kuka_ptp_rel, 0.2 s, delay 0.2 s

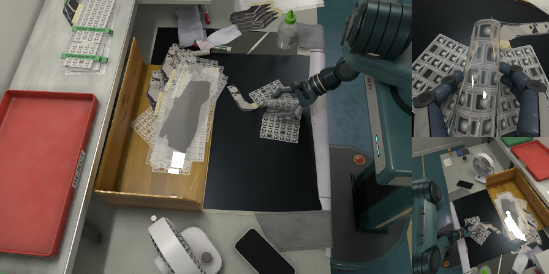R joints 26 77 96 124 -82 -43 28, 331 -116 17, 75 24 -62, 38 -92 10, 45, tips 0 -29 122, 10 27 124, -10 33 124. Torso joints 748. Camera 429 429 933, 11 -43 -90, -99 -10 -7

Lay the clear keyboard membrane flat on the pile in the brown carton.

PTP_REL {A1 -0.26, A2 0.12, A3 -3.06, A4 3.62, A5 0.73, A6 0.13, A7 -0.28}
GRIP(54.6)
SET_middle({middle_x 0.0, middle_y -0.3, middle_z -1.0})
